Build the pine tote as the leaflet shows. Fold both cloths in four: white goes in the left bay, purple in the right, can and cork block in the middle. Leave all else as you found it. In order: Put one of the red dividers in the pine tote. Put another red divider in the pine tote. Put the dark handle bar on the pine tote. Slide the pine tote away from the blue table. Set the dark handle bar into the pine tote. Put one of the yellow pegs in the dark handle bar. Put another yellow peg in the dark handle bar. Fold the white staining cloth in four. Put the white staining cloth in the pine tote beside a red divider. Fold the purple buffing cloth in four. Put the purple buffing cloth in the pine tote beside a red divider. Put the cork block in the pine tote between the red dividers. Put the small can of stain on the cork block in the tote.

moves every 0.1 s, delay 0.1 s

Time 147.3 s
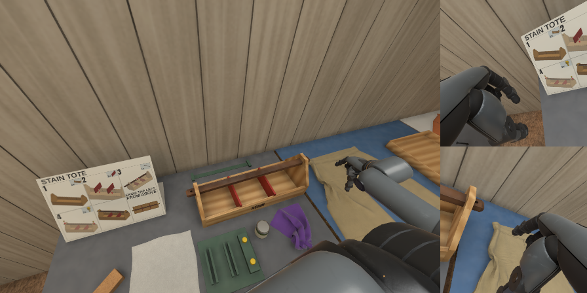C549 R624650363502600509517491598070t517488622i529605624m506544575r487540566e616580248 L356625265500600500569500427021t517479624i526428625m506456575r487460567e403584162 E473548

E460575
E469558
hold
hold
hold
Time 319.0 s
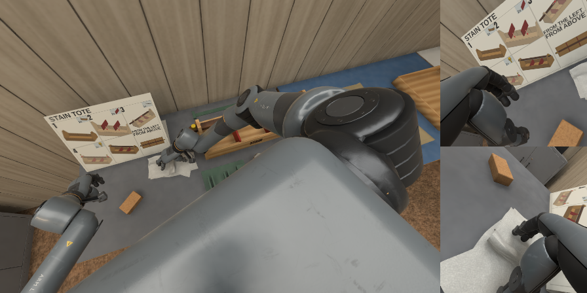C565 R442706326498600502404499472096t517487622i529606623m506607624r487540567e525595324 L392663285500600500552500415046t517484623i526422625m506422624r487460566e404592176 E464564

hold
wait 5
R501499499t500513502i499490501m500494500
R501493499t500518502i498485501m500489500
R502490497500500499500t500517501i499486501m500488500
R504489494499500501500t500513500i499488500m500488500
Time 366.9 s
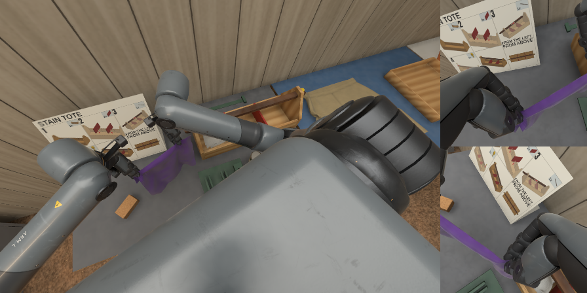C565 R462634321521590461432542560000t516536622i524548624m506545623r486543557e552611303 L434634293539590480560458432000t518460622i524449625m506458622r486457556e394591201 E464564

R501500500 B500500515
R502500501 L501499501 B500500507
hold
hold
hold
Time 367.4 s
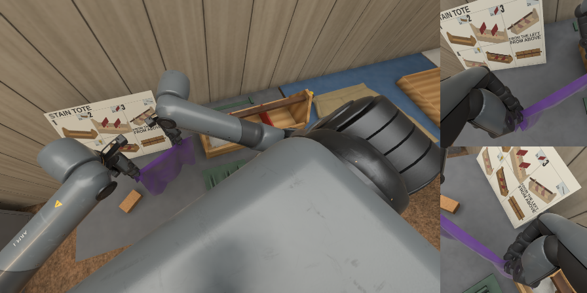C565 R463634321520590461431542560000t516536622i524548624m506545623r486543557e553611303 L434634293539590480560458432000t519460622i524449625m506458622r486457556e394591201 E464564

hold
R500499499
hold
hold
hold
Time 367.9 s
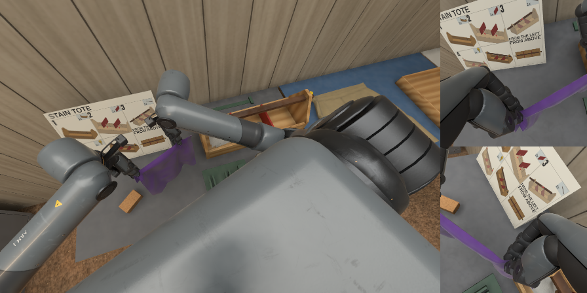C565 R463634321520590461431542560000t516536622i524548624m506545623r486543557e553611303 L434634293539590480560458432000t519460622i524449625m506458622r486457556e394591201 E464564

hold
hold
hold
hold
hold
hold
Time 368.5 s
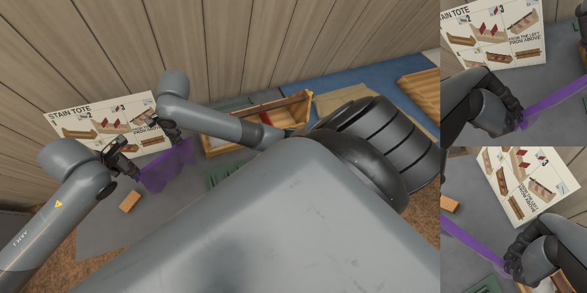C565 R463634321520590461431542560000t516536622i524548624m506545623r486543557e553611303 L434634293539590480560458432000t519460622i524449625m506458622r486457556e394591201 E464564

hold
hold
hold
R502505480500508500500 L497505489500508500500
R505511460501515500500 L494511479500516500500
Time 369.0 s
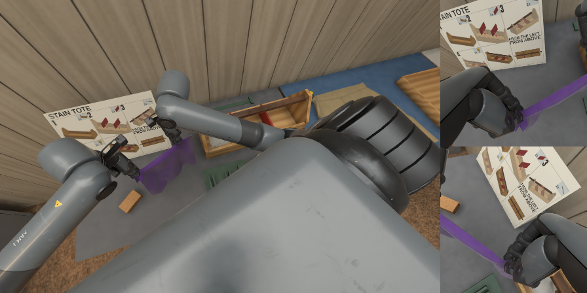C565 R463634320520590461432542561000t516536622i524548624m506545623r486543557e553612301 L434634292539590479559458431000t518460622i524449625m506458622r486457556e394590199 E464564

R506513450501518500500 L494513473500519500500
R505512450501519500500 L494513473500519500500
R505513451501519500500 L493513474500519500500
R505515456500517500500 L493514478500518499500
R503522470500514500500 L493522488499514499500
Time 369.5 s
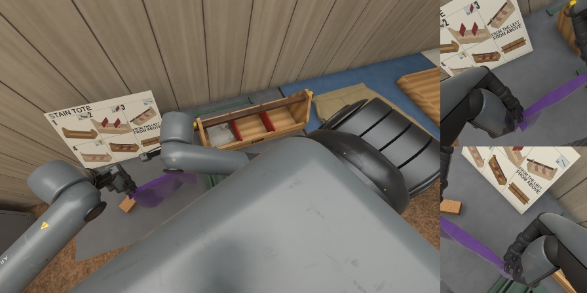C565 R465641295505590457457541580000t517536622i524548624m506545623r486543557e560617283 L430641279529590467532459415000t518460622i524449625m506458622r486457556e391581187 E464564

R500531486500509500500 L493530499500510500500
R497537503500504500500 L493536509
R495539515 L493539517
R493537523502501501500 L493537524503500501500
R493535527505501502500e498499512 L492534527506499502500
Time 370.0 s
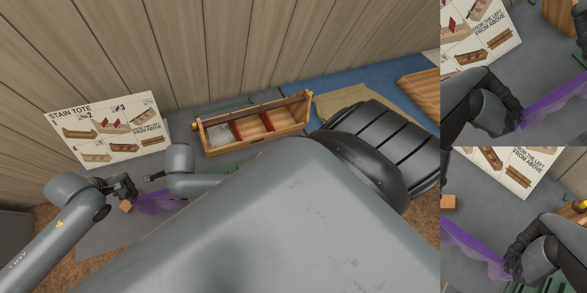C565 R463659293500590456467541585000t517536622i524548624m506545623r486543557e561617280 L426659281525590464522459412000t518460622i524449625m506458622r486457556e394589192 E464564

R492532529508501502500e497499513 L491531528508499502500
R491529530509501503500e495499511 L490529529509499503500
R491528531509501503500 L490528531509498503500
R491528532509501503500 L490529532510498503500
R490528532509502504500 L490529533510498503500
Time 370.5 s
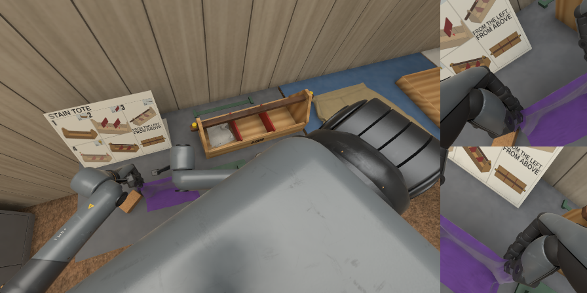C565 R459676309496595469467528590000t517536622i524548624m506544623r486543557e558617286 L421676297522595477525472407000t518460622i524449625m506458622r486457556e401598201 E464564

R490528532510502504500 L489528532510498503500
R490526533510501503500 L489525533509498503500
R489523534509501503500 L489522534509498503500
R489519535508501503500 L489519535509499503500e514509527
R489516535507501503500 L488517535508499503500e514507529
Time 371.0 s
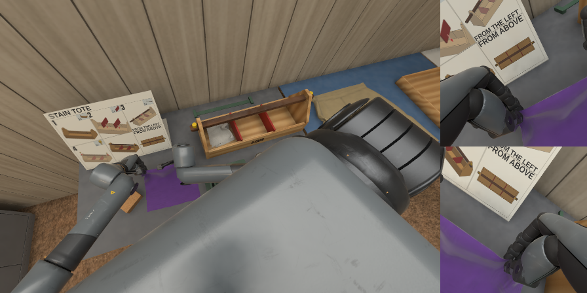C565 R453690327490598485469511594000t517536622i524548624m506544623r486543557e550617290 L415690315518598493528488405000t518460622i524449625m506458622r486457556e409605214 E464564

R489515535507501503500 L488515535507498503500e517506532
R490516531507501503500 L489516532507498502500
R495519518 L494519519505499501500
R499521503502500501500 L499521504
R501514497 L501514498
